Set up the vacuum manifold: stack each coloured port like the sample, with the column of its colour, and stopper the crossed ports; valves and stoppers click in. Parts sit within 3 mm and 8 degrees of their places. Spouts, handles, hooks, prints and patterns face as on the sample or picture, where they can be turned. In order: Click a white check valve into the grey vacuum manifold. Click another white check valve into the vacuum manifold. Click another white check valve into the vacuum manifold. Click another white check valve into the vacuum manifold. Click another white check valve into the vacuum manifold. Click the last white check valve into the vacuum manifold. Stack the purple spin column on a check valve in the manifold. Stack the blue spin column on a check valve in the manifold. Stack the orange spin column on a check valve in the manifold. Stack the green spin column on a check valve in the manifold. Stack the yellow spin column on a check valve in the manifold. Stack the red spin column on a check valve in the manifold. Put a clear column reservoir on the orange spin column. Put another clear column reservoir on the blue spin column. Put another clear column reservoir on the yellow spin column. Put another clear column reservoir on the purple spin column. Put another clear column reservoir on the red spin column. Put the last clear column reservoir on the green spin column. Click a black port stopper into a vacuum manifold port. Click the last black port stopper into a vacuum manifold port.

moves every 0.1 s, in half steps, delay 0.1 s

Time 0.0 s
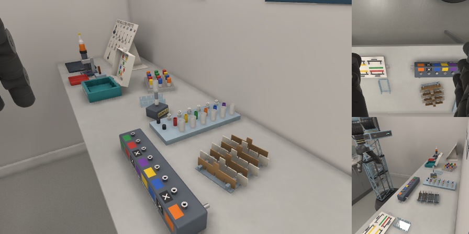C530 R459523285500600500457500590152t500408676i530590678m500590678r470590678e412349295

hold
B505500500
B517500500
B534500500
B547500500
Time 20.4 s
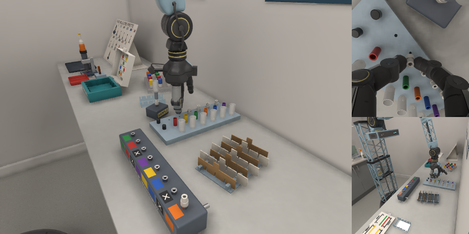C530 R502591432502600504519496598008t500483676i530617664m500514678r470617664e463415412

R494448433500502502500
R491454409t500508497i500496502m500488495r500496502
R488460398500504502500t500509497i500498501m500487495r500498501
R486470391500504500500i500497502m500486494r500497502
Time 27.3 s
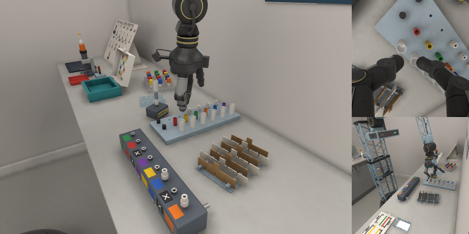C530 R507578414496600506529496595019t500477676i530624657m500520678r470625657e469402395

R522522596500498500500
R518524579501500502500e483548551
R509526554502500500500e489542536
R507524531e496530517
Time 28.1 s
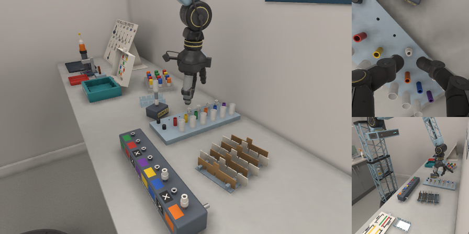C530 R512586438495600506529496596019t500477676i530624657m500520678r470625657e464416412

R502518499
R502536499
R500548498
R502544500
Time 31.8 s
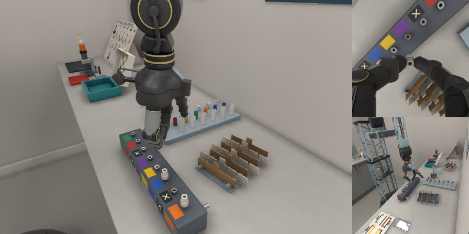C530 R489576358495600506529495596009t500482676i530613667m500515678r470613666e476392350

R491522471
R497514489
hold
hold
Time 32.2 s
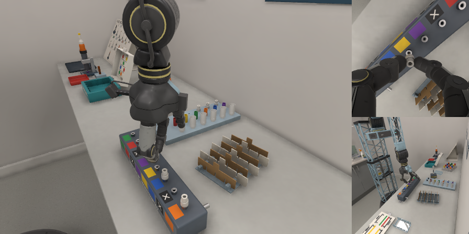C530 R487579352495600506529495596010t500482676i530613667m500515678r470613666e477396342

hold
R500510500
R500522498
R500524498
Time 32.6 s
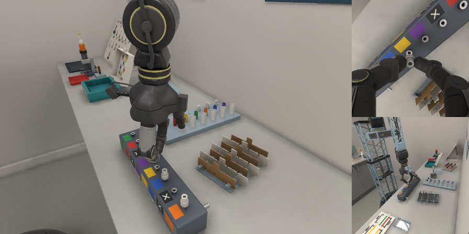C530 R487581352495600506529496596010t500482676i530613667m500515678r470613666e477396343

R500520498
R502516500
R500514502
R500508502
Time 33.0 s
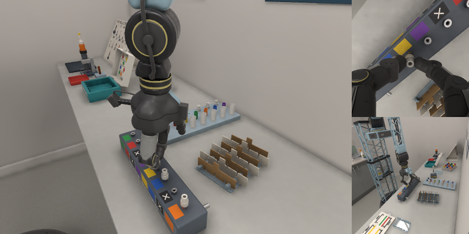C530 R488585352495600506529496596010t500482676i530613667m500515678r470613666e479401342

R498504500t500505498i500501499
hold
hold
R500508500r500501500
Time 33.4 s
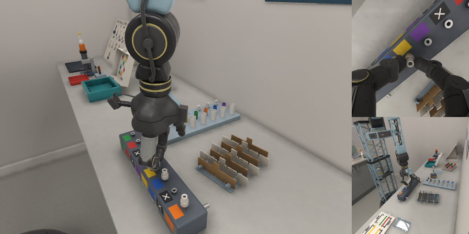C530 R487586352495600506529496596009t500482676i530613666m500515678r470613666e479402342

R498516500i500501499r500502499
R498522500
R496526501i500501499m500491497
R496524501m500489496r500499500
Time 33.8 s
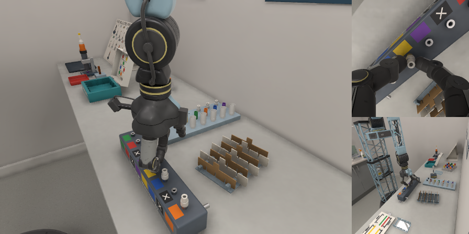C530 R488588352495600506529496596011t500483675i530614665m500516678r470615665e479403342

R498506501t500506498i500499501m500487495r500498501
R500490502
R502474500t500508498i500497502m500485495r500498502
R500476500t500509497i500497502m500485494r500497502
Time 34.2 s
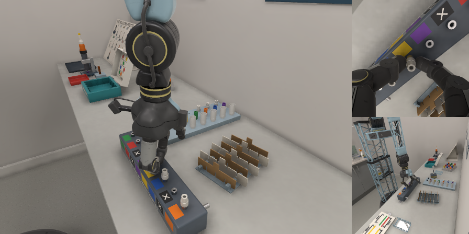C530 R487588352495600506529496596011t500482675i530613666m500516678r470613666e480405343

R500488500t500510496i500496502m500484493r500497502
Rt500510496i500497502m500482493r500497502
Rt500511496i500497502m500481492r500497502
R500498500t500512496i500497502m500480492r500497502
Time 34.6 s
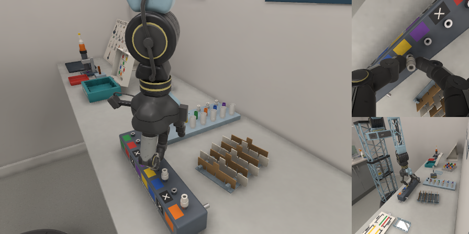C530 R488586352495600506529496596010t500483675i530609668m500516678r470610668e479402342

R498492500t500512495i500497502m500479491r500497502
R500488500t500513494i500497502m500478490r500497502
R500486500t500514494i500497502m500477489r500497502
R500486500i500497502m500476489r500497502
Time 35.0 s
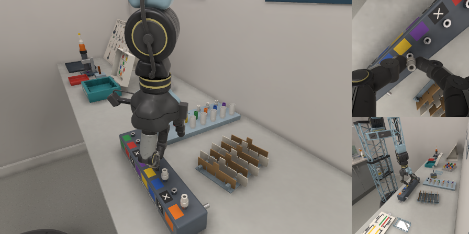C530 R488584352495600506529496596010t500483675i530606670m500516678r470606671e479400342

R500490500t500515494i500497502m500474488r500497501
Ri500497502m500473487
Rt500516493i500496502m500472487r500497501
Rt500517493m500471486r500497502
Rt500518492i500497501m500470485r500496502
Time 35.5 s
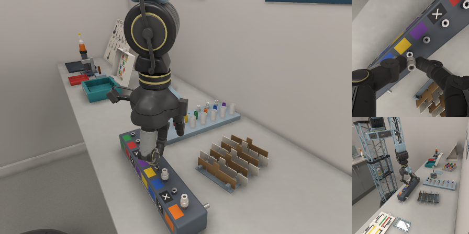C530 R487582352495600506529496596009t500483675i530601673m500516678r470602673e478398342

R500510500i500497501r500496502
R500520498502500500500t500519491i500497501m500468484r500496502
R500524498i500497502
R500522498r500498501
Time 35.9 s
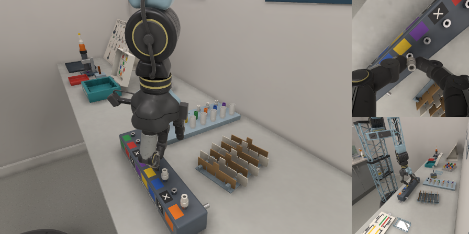C530 R488585352495600507529495596009t500484675i530597675m500516678r470597675e479400342

R498518501i500498501r500498501
R500514502
R500508500
hold
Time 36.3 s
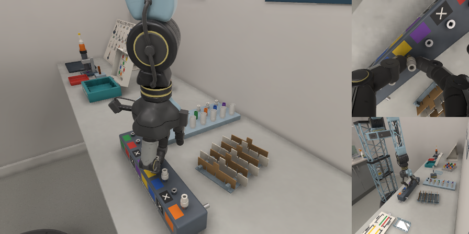C530 R488588352495600507529495596009t500484675i530595676m500516678r470595676e480404341

hold
hold
R498512500
R498522500
R498528500
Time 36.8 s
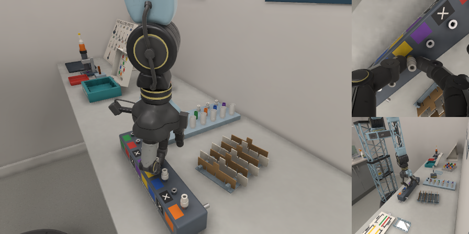C530 R488589352495600507529495595008t500485674i530595676m500516678r470595676e480405341

R498536501
R498536501
R498532501
R500516502
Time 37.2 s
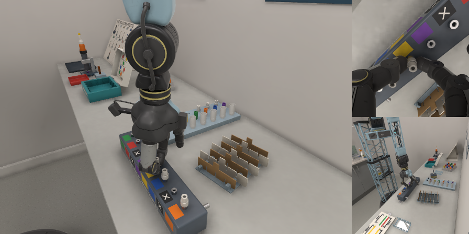C530 R487590352496600506529495595009t500485673i530595676m500517677r470595676e480406341

R501498502
R502494500
R500496500
hold
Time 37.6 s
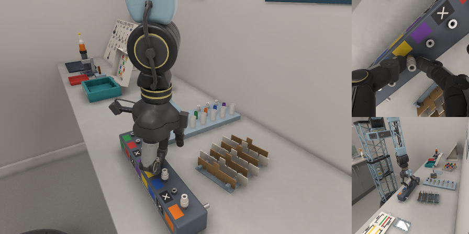C530 R488589352495600507529495596009t500484674i530595676m500516678r470595676e480405341

hold
R500488500
R500478500
R500472500
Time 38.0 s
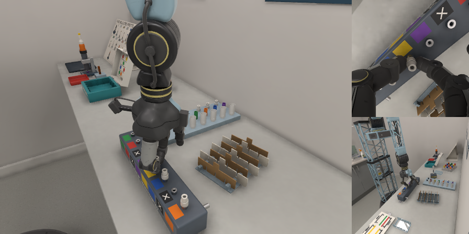C530 R488587352495600507529495596009t500484674i530595676m500516678r470595676e480404341

R500474500
R500484500
hold
hold
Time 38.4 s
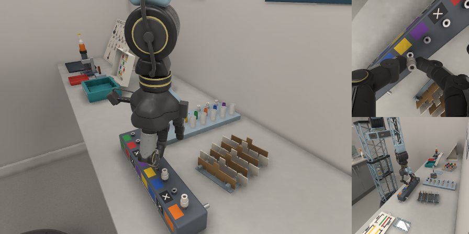C530 R487583352495600507529495596009t500484674i530595676m500516678r470595676e478399341

hold
R500510500504500501500
R500520500508500502500
R500524498
R500520498
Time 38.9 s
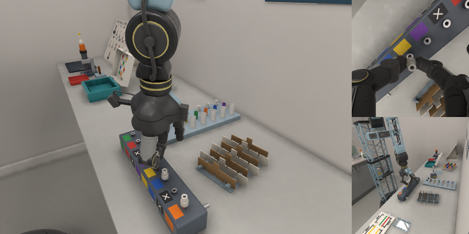C530 R488585352494599509529493595009t500484674i530595676m500516678r470595676e479402337

R500516502
R500514502
hold
hold
